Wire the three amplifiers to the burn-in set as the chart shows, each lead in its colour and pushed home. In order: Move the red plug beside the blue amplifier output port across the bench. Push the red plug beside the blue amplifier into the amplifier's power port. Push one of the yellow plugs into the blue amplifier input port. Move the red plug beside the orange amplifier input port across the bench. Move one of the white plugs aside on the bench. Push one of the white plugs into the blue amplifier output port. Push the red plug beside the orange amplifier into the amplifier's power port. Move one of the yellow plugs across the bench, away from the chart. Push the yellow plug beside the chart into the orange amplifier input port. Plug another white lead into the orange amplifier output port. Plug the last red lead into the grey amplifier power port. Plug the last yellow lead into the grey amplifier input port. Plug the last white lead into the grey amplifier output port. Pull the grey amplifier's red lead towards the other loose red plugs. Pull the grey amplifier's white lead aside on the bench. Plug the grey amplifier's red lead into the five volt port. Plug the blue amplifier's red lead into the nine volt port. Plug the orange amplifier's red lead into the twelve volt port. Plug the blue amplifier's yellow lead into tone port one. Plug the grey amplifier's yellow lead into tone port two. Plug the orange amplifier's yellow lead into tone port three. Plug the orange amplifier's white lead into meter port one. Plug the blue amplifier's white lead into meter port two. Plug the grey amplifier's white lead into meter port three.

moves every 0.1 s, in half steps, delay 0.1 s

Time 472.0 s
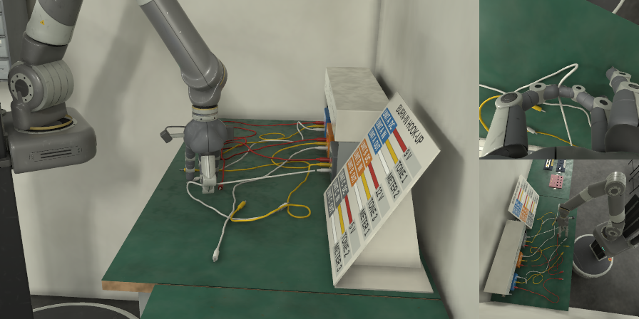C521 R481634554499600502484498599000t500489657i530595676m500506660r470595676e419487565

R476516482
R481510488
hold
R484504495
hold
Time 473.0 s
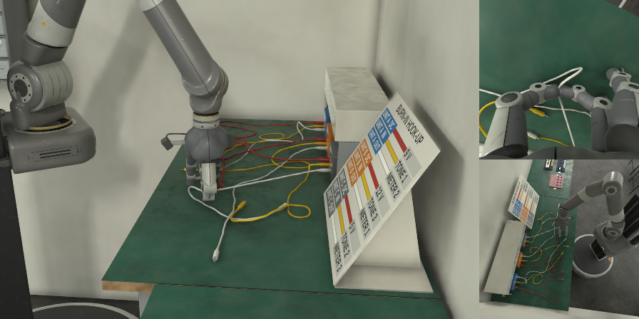C521 R482637552499600502485498599000t500490657i530595676m500506660r470595676e423489563

R534504515
R534502515
R524502511
R515502506
hold
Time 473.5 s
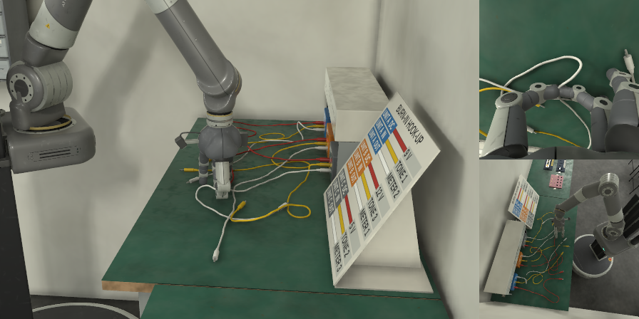C521 R489637556499600502485497599000t500490657i530595676m500507660r470595676e427492563

hold
hold
hold
hold
hold
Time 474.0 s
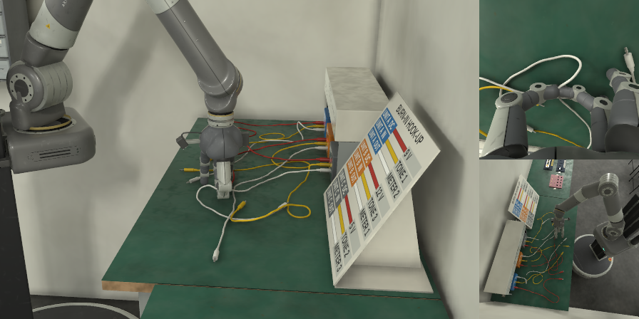C521 R489637556499600503485497599000t500490657i530595676m500507660r470595676e428492563

hold
hold
hold
hold
hold
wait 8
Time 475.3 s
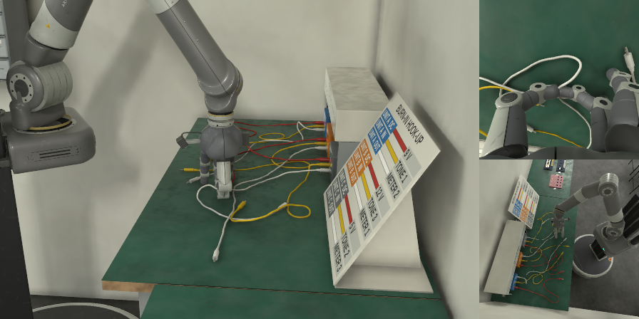C521 R490637556499600503485497599000t500490657i530595676m500506660r470595676e428492563

Rm500474481
Rt500511493i500503499m500479485r500504498
Rt500502497i500515493m500493493r500512494
Rt500493501i500524486m500508499r500525484
Rt500491502i500520487m500512500r500523485
Rt500490502i500514490m500512500r500515488
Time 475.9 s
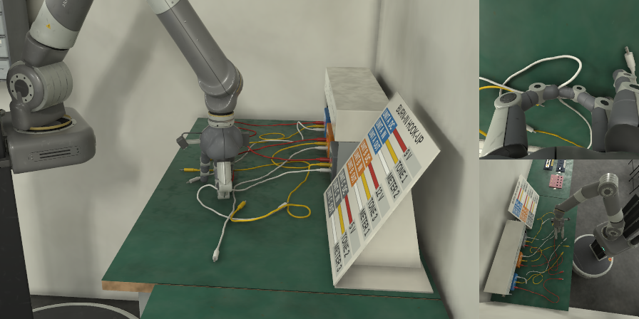C521 R490638556499600502485498599000t500488656i530609669m500509659r470608670e428492563

Ri500509493m500507500r500508494
Rt500498500m500502500
Rm500499501
R500490500
R502476501
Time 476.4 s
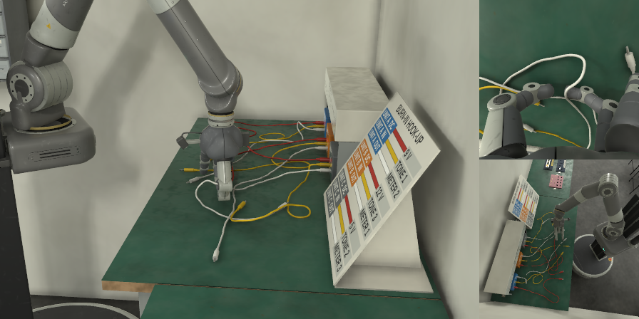C521 R490638556499600502485498599017t500479658i530624657m500519660r470625657e428492563

R514470508504502495500
R533472520509506492500
R553476532514510488500
R568482543518512483500
R582482551520514480500
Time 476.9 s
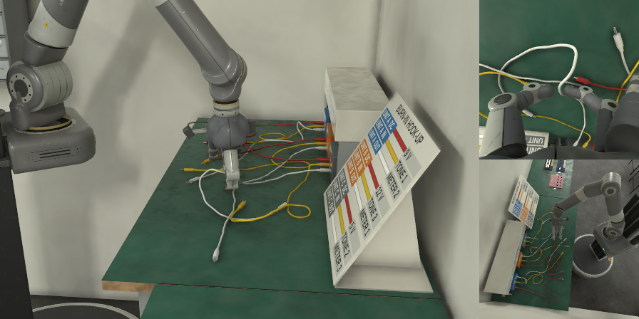C521 R497631560506600508489493599016t500480658i530625657m500518660r470625657e425490563

R591482556522518477500
R592482557522520474500
R591480559522520474500
R593480560522522474500
R591484559520522473500
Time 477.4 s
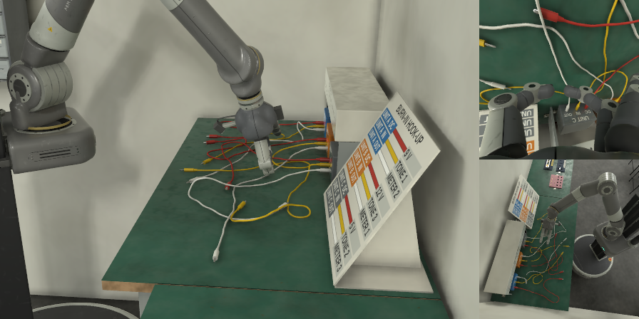C521 R522625576528593524503475597016t500480658i530625657m500518660r470625657e430494559

R580504543514516478500
R564528521508510486500
R548540509
R533540502
R522528501
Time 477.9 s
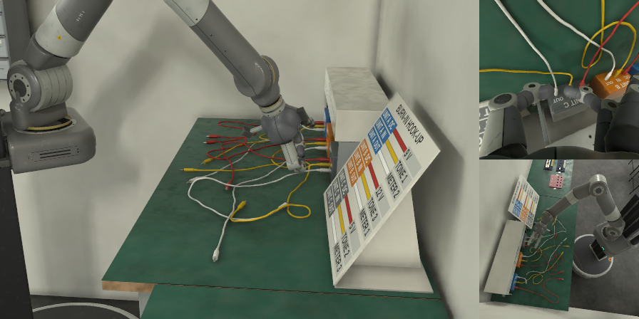C521 R542628586545585528511463592016t500480658i530625657m500518660r470625657e440502555

R513516500501500498500
R506506499
R501502498
hold
hold
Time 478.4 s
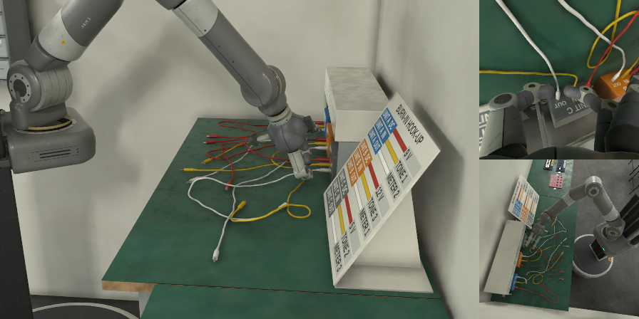C521 R546633586545584529510463592016t500480658i530625657m500518660r470625657e444506553

hold
R504502501
R509504502
R513504500
R514506501
R518508503
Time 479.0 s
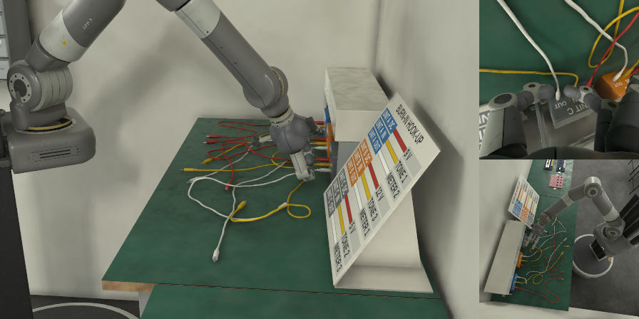C521 R547633586545584529510463592016t500480658i530625657m500518660r470625657e445507553

R519510502
R516510502
R512506501
R507504500
R504504501
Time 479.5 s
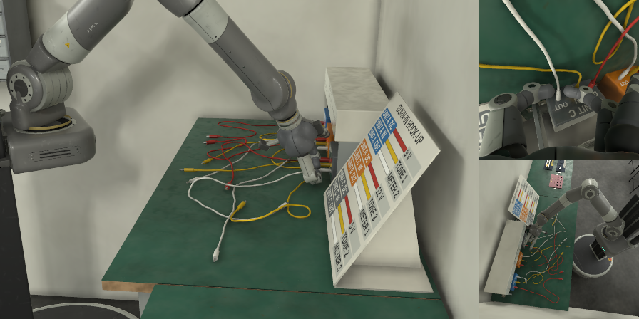C521 R552636586545584529510463592016t500480658i530625657m500518660r470625657e449510554

hold
hold
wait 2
Rt500505500m500495499
hold
Rm500495500
